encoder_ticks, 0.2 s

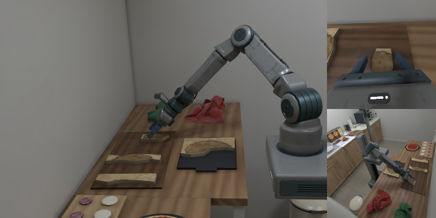R joints 61 55 42 101 27 -1 104, 662 -256 49, 70 7 -71, 10 -100 0, 83. Torso joints 572. Base. Camera 299 1422 707, 17 -94 -31, -99 -15 -7
2742,2670,2521,3199,2357,2038,3226,83,572,0,0,2048

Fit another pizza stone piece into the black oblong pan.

2742,2696,2529,3194,2350,2013,3218,83,572,0,0,2048
